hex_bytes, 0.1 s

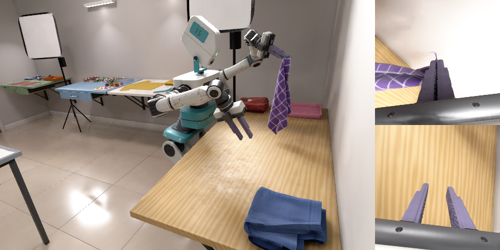R 219 451 923, 49 87 8, 76 -37 -54, 37. L 472 163 1171, 47 38 -80, 12 -92 -37, 2. Base. Camera 1369, -3 38 92, 100 8 0

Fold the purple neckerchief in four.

800800800800800800B55800800800800800800FB4800800800
